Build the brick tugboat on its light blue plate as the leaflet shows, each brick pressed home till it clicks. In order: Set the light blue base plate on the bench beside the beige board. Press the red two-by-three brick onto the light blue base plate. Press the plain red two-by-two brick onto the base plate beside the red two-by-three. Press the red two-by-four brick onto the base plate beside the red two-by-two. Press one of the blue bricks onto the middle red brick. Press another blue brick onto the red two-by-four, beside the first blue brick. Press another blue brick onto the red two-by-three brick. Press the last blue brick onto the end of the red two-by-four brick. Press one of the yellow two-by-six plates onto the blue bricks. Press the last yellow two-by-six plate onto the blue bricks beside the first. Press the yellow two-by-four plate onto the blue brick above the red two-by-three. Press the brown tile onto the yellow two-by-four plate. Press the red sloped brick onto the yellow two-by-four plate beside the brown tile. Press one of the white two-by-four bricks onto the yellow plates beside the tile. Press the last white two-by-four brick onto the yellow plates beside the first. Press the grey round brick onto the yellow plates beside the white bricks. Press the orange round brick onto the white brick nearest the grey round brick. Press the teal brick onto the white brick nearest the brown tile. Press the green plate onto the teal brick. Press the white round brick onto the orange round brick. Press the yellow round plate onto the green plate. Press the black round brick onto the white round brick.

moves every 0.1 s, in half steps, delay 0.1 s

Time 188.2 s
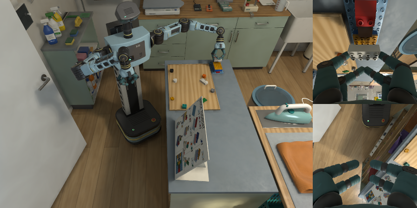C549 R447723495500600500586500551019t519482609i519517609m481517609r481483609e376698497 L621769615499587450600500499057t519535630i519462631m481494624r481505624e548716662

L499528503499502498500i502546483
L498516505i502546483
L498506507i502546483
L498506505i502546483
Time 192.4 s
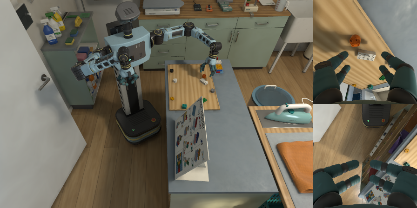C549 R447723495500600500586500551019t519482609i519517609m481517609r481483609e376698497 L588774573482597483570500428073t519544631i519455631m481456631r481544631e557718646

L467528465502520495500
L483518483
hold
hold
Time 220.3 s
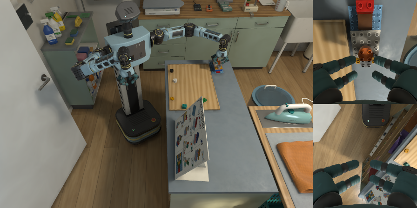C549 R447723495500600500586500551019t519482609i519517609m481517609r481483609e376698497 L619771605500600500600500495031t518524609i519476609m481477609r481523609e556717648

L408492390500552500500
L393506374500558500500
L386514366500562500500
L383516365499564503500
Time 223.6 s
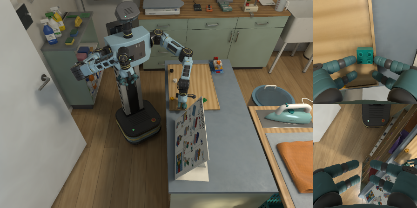C549 R447723495500600500586500551019t519482609i519517609m481517609r481483609e376698497 L536790503499600500483500402031t518524609i519476609m481477609r481523609e545732580

hold
L499500503
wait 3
L501500504
hold
hold
L500498504
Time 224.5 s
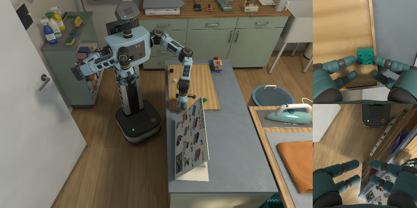C549 R446723495500600500586500551019t519482609i519517609m481517609r481483609e376698497 L536791503500600500483500402031t518524609i519476609m481477609r481523609e545732580

hold
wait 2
Lt500495500i500505500m500505500r500495500
hold
Lt500495500i500505500m500505500r500495500
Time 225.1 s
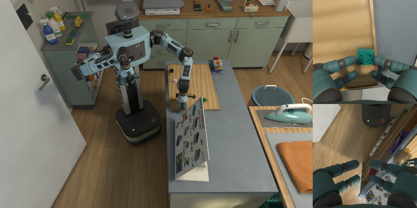C549 R446723495500600500586500551019t519482609i519517609m481517609r481483609e376698497 L536791504500600500483500401027t518521609i519478609m481479609r481521609e545732580

Lm500505500r500495500
Lt500501500i500499500m500505500r500495500
Li500499500m500505500r500495500
Lm500505500r500495500
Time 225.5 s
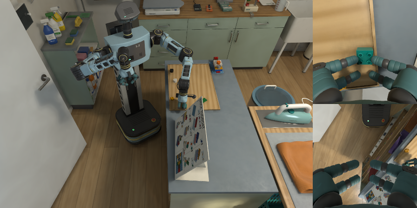C549 R446723495500600500586500551019t519482609i519517609m481517609r481483609e376698497 L536790504500600500483500402023t518519609i519480609m481484609r481515609e545732580

Lm500505500r500495500
Lm500505500r500495500
Lm500505500r500495500
Lm500505500r500495500
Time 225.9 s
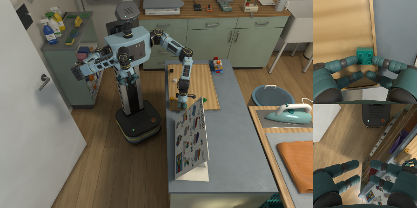C549 R446723495500600500586500551019t519482609i519517609m481517609r481483609e376698497 L536791504500600500483500402025t518520609i519479609m481491609r481509609e545732580

Lm500505500r500495500
Lt500499499i500502499m500501499r500499498
Lt500497498i500505497m500502497r500497496
L501496502
L503480507t500497499i500504498
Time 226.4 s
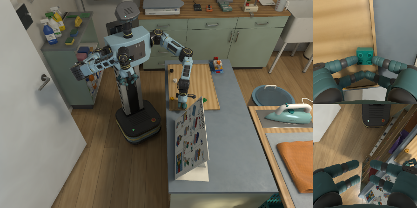C549 R446723495500600500586500551019t519482609i519517609m481517609r481483609e376698497 L536791504500600500483500401021t518519608i519481608m481493608r481506608e545732580

L508462516502504499500i500503499m500503498r500497498
L529448547502514499500t500497499i500504499
L551444581500526500500i500505498m500504498r500496498
L573452617500536500500t500496498i500506497m500505497r500495497
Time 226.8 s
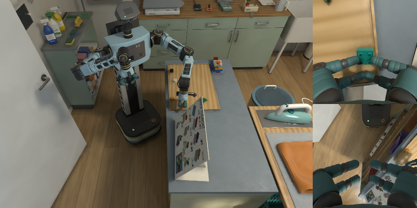C549 R446723494500600500586500551019t519482609i519517609m481517609r481483609e376698497 L537786506500600500480500402020t518518608i519482608m481494607r481506607e547730582

L590462643500544500500
L599470655503548501500
L603472660503550501500
L603472660503552501500
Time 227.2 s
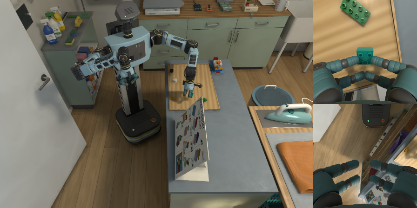C549 R447723495500600500586500551019t519482609i519517609m481517609r481483609e376698497 L553779529500600499456499410020t518518608i519482608m481494607r481506608e559726609

L603472660503552501500
L603472662503552501500
L603472662502550499500
L603472662502550499500
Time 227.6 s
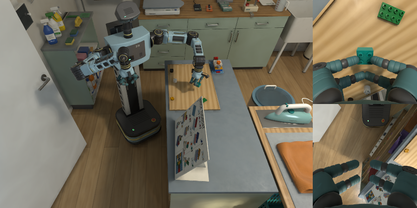C549 R447723495500600500586500551019t519482609i519517609m481517609r481483609e376698497 L568775551500600499435499424020t518518608i519482608m481494607r481506608e561723627

L605472659502550499500
L605472659502552499500
L606472656502552499500
L606470656502552499500
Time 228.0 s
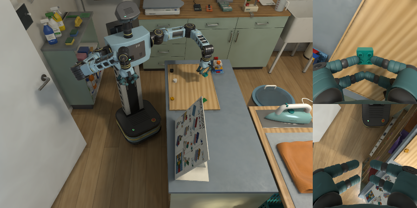C549 R447723495500600500586500551019t519482609i519517609m481517609r481483609e376698497 L585771576500600499417499445020t519518608i519482608m481494607r481506608e556717647

L606470656502550499500
L604472657502550499500e478490538
L602472653502550499500e486498525
L596476643501546497500
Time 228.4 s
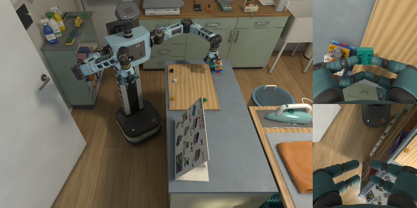C549 R447723495500600500586500551019t519482609i519517609m481517609r481483609e376698497 L605766603499600500403499474020t519518608i519482608m481494607r481506608e551713658

L586484628501542497500
L564500598501532497500
L542512565502522499500
L523514536
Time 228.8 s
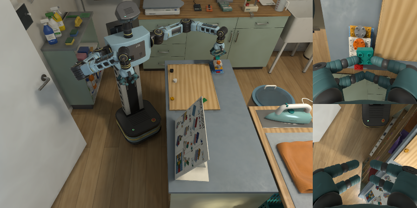C549 R447723495500600500586500551019t519482609i519517609m481517609r481483609e376698497 L618764621499600499400499494020t519518608i519482608m481494607r481506608e551714658

hold
L502502506501502497500
hold
L496498501501500497500
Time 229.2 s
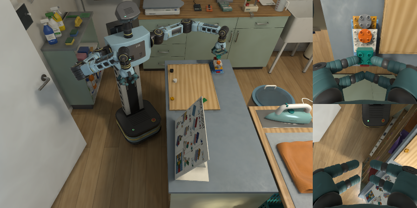C549 R447723495500600500586500551019t519482609i519517609m481517609r481483609e376698497 L621766625499600500400499500020t519518608i519482608m481494607r481506608e551714657

hold
hold
hold
hold
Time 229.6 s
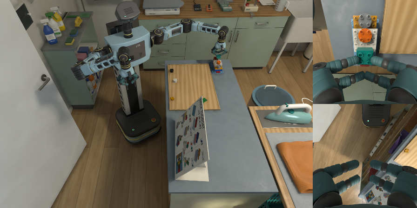C549 R447723495500600500586500551019t519482609i519517609m481517609r481483609e376698497 L621766625500600500400500500020t519518608i519482608m481494607r481506608e551714657

hold
hold
L496496500
hold
hold
L497498499
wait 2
L497512497
L498526494
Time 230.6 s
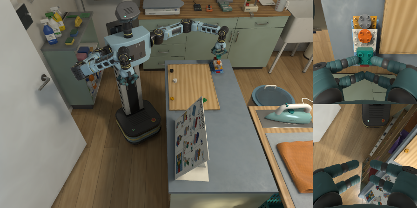C549 R447723495500600500586500551019t519482609i519517609m481517609r481483609e376698497 L621766625500600500400500500020t519518608i519482608m481494607r481506608e551714657

L498536494
L497538497
L497528497
L497516497499500498500
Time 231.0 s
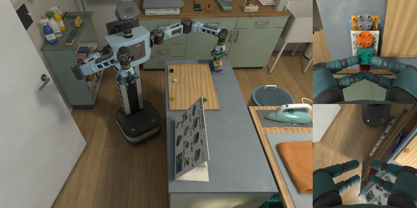C549 R447723495500600500586500551019t519482609i519517609m481517609r481483609e376698497 L621772624500600500400500500020t519518608i519482608m481494607r481506608e551714657

L497508497
L497506499
L497510499
L497514499
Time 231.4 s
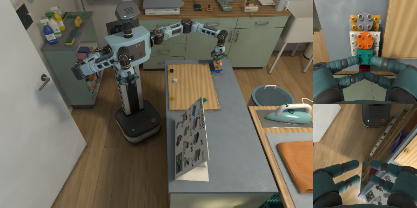C549 R447723495500600500586500551019t519482609i519517609m481517609r481483609e376698497 L621774624501600500400501500020t519518608i519482608m481494607r481506608e551714657

L497518499
L498522501
L498520501
hold
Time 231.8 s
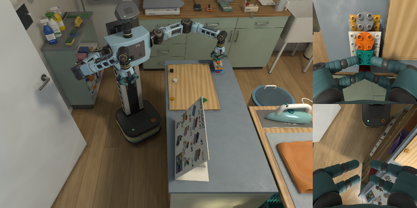C549 R446723495500600500586500551019t519482609i519517609m481517609r481483609e376698497 L621775624501600499400501499020t518518607i519481607m481494607r481506608e551714657

L498510501t500497500
L500504500
L500500500
L500498500
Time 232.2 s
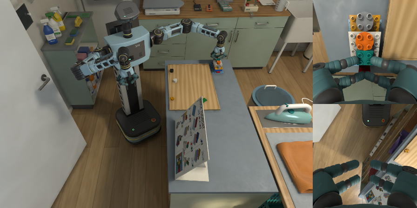C549 R446723495500600500586500551019t519482609i519517609m481517609r481483609e376698497 L621775624501600499400501499020t518518607i519481607m481494607r481506608e551714657

L498498501
hold
hold
L498498501500500500500
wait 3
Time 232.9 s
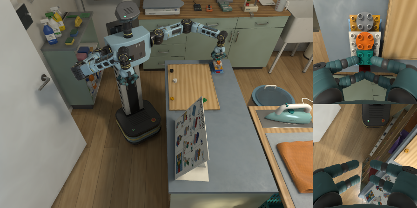C549 R447723495500600500586500551019t519482609i519517609m481517609r481483609e376698497 L621775624501600500400501500020t519518608i519482608m481494607r481506608e551714657

Li500505497
Lt500499499i500502499m500502499r500498499
Lt500501500i500499500m500499500r500501500
Lt500503500i500497500m500496500r500504500
Lt500505500i500495500m500495499r500505499
Lt500507501i500494501m500486500r500515500
Lt500504501i500497501m500487501r500514501
Lt500500501m500489501
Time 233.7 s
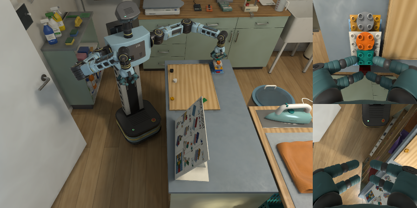C549 R447723495500600500586500551019t519482609i519517609m481517609r481483609e376698497 L621775624501600500400501500031t519524609i519477609m481486608r481515608e551714657

Lm500494501
L496488500
L496476500
L497466499503500501500
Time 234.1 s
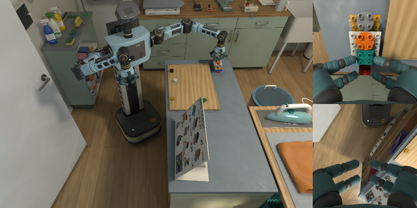C549 R447723495500600500586500551019t519482609i519517609m481517609r481483609e376698497 L621774624501600500400501500030t519523609i519477609m481478609r481522609e551714657

L497466499
L498474501
L496484501500500500500
hold
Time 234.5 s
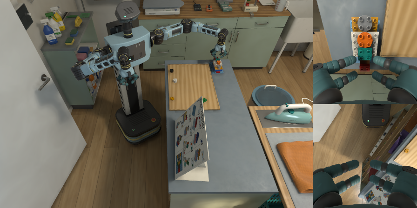C549 R447723495500600500586500551019t519482609i519517609m481517609r481483609e376698497 L621769624500600501400500500030t519523609i519477609m481477609r481523609e551714657

L496496501
hold
hold
L492492486500492500500t500495500i500505500m500505500r500496500
L483486468500480500500
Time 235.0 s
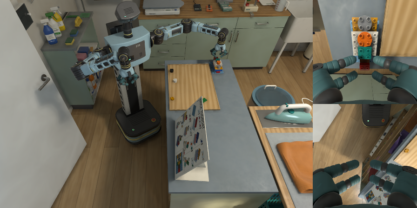C549 R447723495500600500586500551019t519482609i519517609m481517609r481483609e376698497 L621769624500600501400500499030t519523609i519477609m481477609r481522609e551714657

L470486434500462500500t500499500i500501500m500501500r500499500
L459492404500444500500t500498499i500503499m500503499r500496499
L448500376500428500500t500499500i500502500m500501500r500498500
L438504357500418500500i500502500
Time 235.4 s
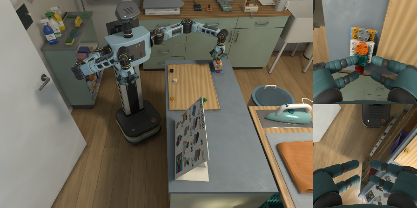C549 R447723495500600500586500551019t519482609i519517609m481517609r481483609e376698497 L616767613500600501403500477022t519519609i519480609m481481609r481519608e553715654

L434506347498410501500
L432508342498408501500
L432508342497406499500
L432508340497406499500
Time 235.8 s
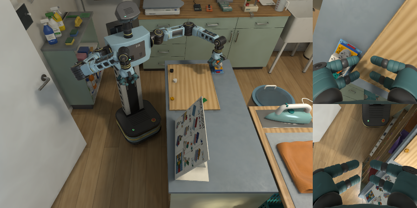C549 R447723495500600500586500551019t519482609i519517609m481517609r481483609e376698497 L606769588500600501425500434020t519518609i519482609m481482609r481518609e557718645

L430506341499406498500
L430506341500406500500e521520389
L432506340498406501500e514518381
L432506342497406499500e508514370
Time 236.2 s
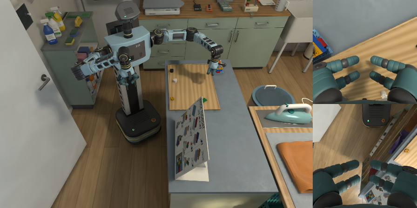C549 R447723495500600500586500551019t519482609i519517609m481517609r481483609e376698497 L595770562500600501468501405020t519518609i519482609m481482609r481518609e561721628

L432508340499406498500e495512367
L430510343499406498500e485510362
L433518344499406498500e471514354
L437532353499412498500
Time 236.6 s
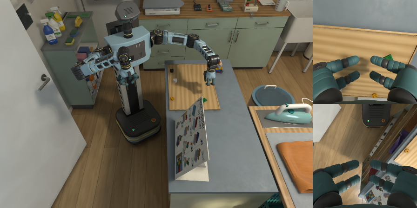C549 R447723495500600500586500551019t519482609i519517609m481517609r481483609e376698497 L585772537499600501520501402020t519518609i519482609m481482609r481518609e559723606

L449558385497432499500
L464582424497454497500
L481584462497474497500
L492570486
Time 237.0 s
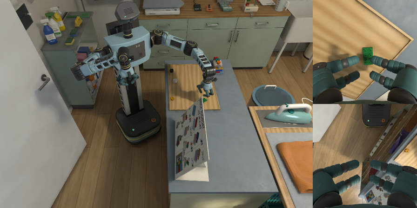C549 R447723494500600500586500551019t519482609i519517609m481517609r481483609e376698497 L577780519499600501552501414020t519518609i519482609m481482609r481518609e554726592

L497544499
L499524503
hold
L499502503500500500500
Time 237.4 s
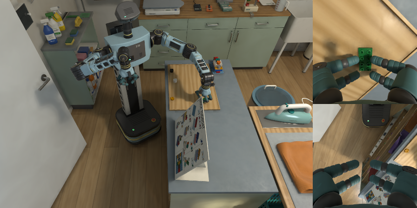C549 R447723495500600500586500551019t519482609i519517609m481517609r481483609e376698497 L576789517500600500556500417020t519518609i519482609m481482609r481518609e552730591

hold
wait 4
L499498503
L501498504
hold
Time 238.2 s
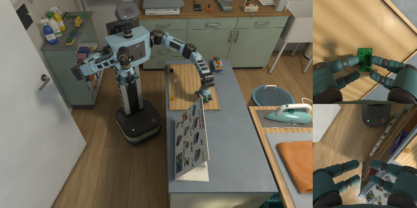C549 R447723495500600500586500551019t519482609i519517609m481517609r481483609e376698497 L576789517500600500556500417020t519518609i519482609m481482609r481518609e552730590

hold
hold
hold
L496508501
L496516501
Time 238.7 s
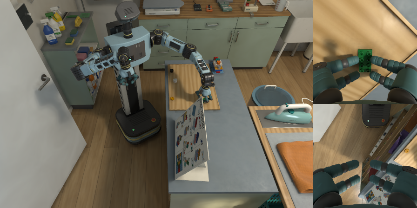C549 R447723495500600500586500551019t519482609i519517609m481517609r481483609e376698497 L577789517500600500556500417020t519518609i519482609m481482609r481518609e552730591

L496520501
L498518501
L498512501
hold
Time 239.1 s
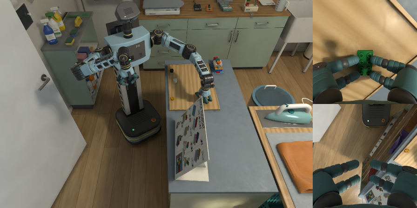C549 R447723495500600500586500551019t519482609i519517609m481517609r481483609e376698497 L577793517500600500556500417020t519518609i519482609m481482609r481518609e552731590

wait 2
Lt500495500i500505500m500505500r500495500
hold
Lt500495500i500505500
Lt500499500i500501500m500501500r500500501
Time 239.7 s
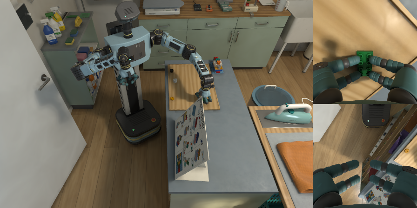C549 R447723495500600500586500551019t519482609i519517609m481517609r481483609e376698497 L576793517500600500556500417015t519515609i519484609m481484609r481515609e552731590

Lt500498498i500503498m500503498r500497498
Lt500497497i500505497m500504497r500496497
L498492505
L498474511i500505497m500505497r500495497
L500456534500502500500t500496497i500506496m500506496r500495496
L503446569500504500500
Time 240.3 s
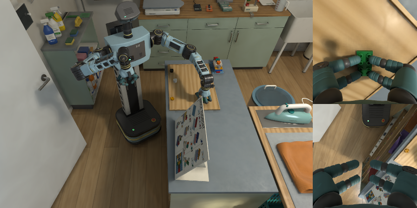C549 R447723495500600500586500551019t519482609i519517609m481517609r481483609e376698497 L576792518500600500556500417014t519515609i519484610m481484609r481515609e552731591

L506448609500506500500i500507495m500507495r500493495
L511456644500508500500
L510464665501508502500
L511468674503508501500
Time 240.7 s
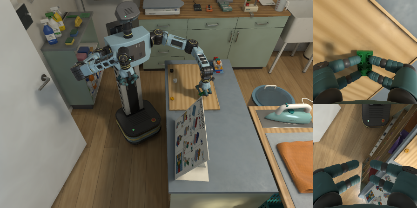C549 R447723495500600500586500551019t519482609i519517609m481517609r481483609e376698497 L578783535501600499553498416014t519515609i519484609m481485609r481515609e560727614

L510470676503508503500
L511470678503510503500
L516470678503510501500
L522470678503510501500
